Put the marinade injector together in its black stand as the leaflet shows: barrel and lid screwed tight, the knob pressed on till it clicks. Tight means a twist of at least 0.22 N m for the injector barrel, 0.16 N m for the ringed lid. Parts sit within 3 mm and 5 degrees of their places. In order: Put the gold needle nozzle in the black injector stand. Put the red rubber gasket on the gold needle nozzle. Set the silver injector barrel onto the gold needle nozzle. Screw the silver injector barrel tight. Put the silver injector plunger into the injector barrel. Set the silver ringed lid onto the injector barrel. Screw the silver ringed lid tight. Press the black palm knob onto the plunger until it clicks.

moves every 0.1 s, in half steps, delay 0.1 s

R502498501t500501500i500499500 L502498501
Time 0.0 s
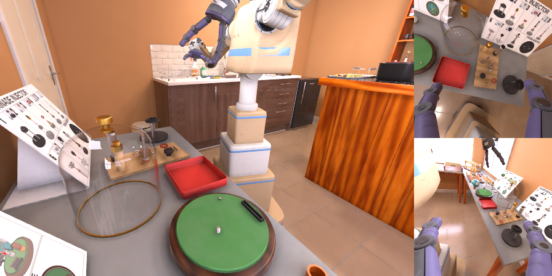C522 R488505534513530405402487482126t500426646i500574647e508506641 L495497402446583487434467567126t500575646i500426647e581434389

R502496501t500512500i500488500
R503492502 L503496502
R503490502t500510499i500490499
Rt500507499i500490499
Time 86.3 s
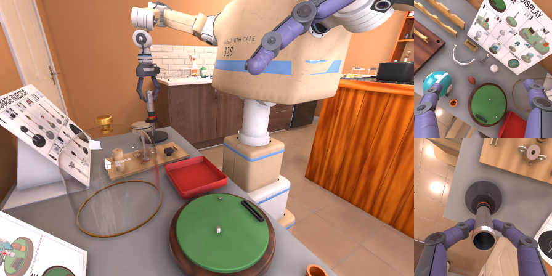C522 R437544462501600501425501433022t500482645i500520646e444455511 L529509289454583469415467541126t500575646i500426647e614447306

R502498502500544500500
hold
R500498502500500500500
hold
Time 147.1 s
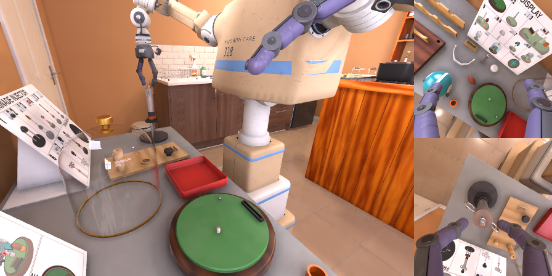C522 R437527462501600500586499449046t500468646i500530646e450443513 L529509289454583469415467541126t500575646i500426647e614447306

R502498502500400502500
R502500502500398500500
R500510502500396500500
R500520502500398500500
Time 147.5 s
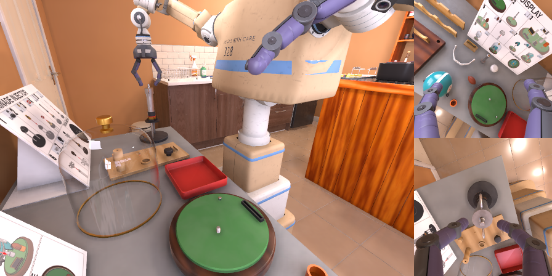C522 R437527462500600500598500521046t500468646i500530646e450442512 L529509289454583469415467541126t500575646i500426647e614447306

R500526502500398500500
R503526504498402500500e495508495
R503516504498438500500
R502504502500476500500
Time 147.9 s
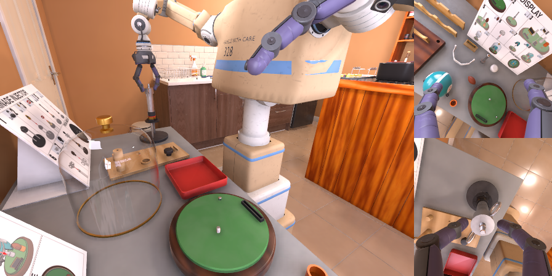C522 R437533462501600500558500581046t500468646i500530646e449444511 L529509289454583469415467541126t500575646i500426647e614447306

R502498502500496500500
R500498502
R500498502
Rt500505500i500496501
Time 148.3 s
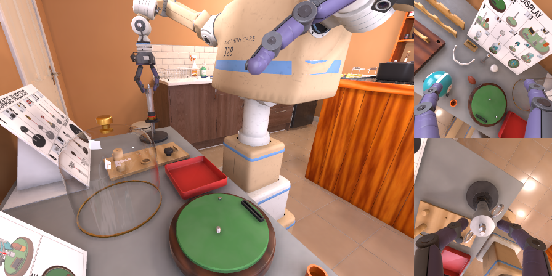C522 R437533462501600500557500582046t500468646i500530646e449444511 L529509289454583469415467541126t500575646i500426647e614447306

hold
Rt500505500i500495500
Rt500506500i500494500
Rt500500499i500494500
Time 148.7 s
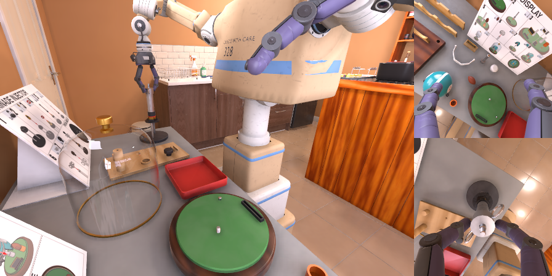C522 R437533462501600500557500582036t500474647i500526647e449444511 L529509289454583469415467541126t500575646i500426647e614447306

Rt500506498i500491498
Rt500520493i500473489
Rt500533485i500458476
Rt500536482i500454471
Ri500453471
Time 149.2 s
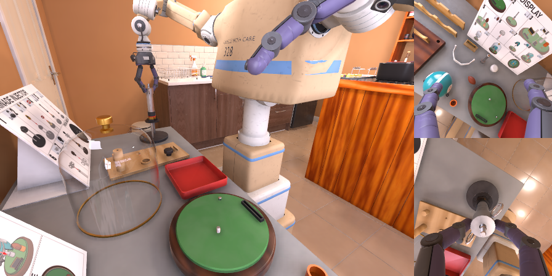C522 R437533462501600500557500582030t500476645i500523646e449444511 L529509289454583469415467541126t500575646i500426647e614447306

R502496500500508500500
R502498500500544500500
R502498502500580502500
R502498502500600502500
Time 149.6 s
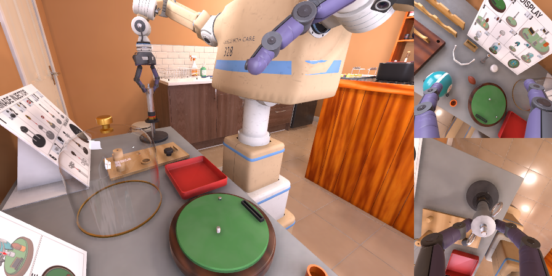C522 R437534462501600500573499568029t500477645i500523646e448444511 L529509289454583469415467541126t500575646i500426647e614447306

R502498502500606500500e498504500
R502498502498606500500
R500500502500604500500
R500498502500608500500e497502496
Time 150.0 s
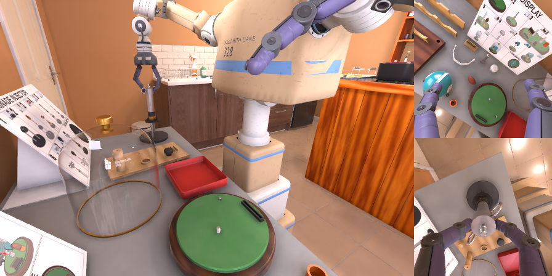C522 R437534462500600500600500498029t500477645i500523646e448446512 L529509289454583469415467541126t500575646i500426647e614447306

R502498502500608500500
R502498500500606500500
R502498502500606500500e498502498
R500498502500604500500
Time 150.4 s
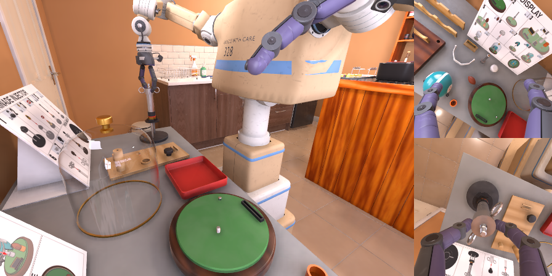C522 R437534462500600500570500428029t500477645i500523646e448447512 L529509289454583469415467541126t500575646i500426647e614447306

R500498502500606500500
R500498502500608500500e498504498
R502498502500610500500
R502498502500608500500
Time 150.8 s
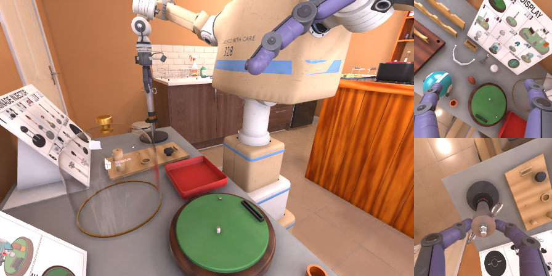C522 R437534462500600500499500400029t500477645i500523646e447447512 L529509289454583469415467541126t500575646i500426647e614447306

R502498502500598500500e499500496
R500498502500576500500
R500498502500546500500
R500498502500532500500
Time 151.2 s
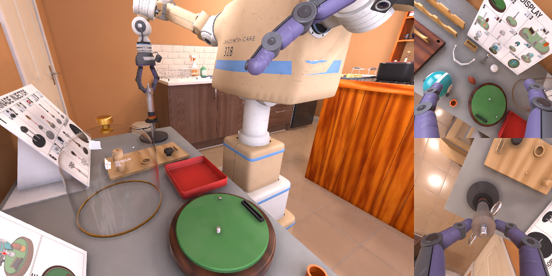C522 R437534462500600500440500420029t500478645i500523646e447448512 L529509289454583469415467541126t500575646i500426647e614447306

R502498502500528500500
R502498502500528500500
R502498502500528500500
R500498502500518500500t500532484
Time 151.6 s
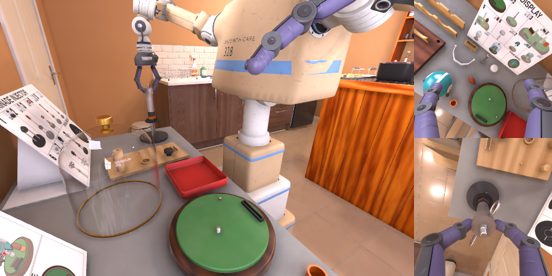C522 R437534462500600500424500435028t500478645i500523646e447448512 L529509289454583469415467541126t500575646i500426647e614447306

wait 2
Rt500517494i500473489
Rt500501500i500499500
Rt500498500i500502500
Rt500496500i500504500
Rt500494500i500506500
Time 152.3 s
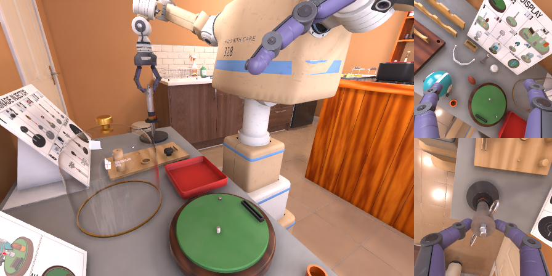C522 R437534462500600500422500437033t500476645i500525646e447448512 L529509289454583469415467541126t500575646i500426647e614447306

Rt500493500i500506500
Rt500496500i500504500
hold
hold
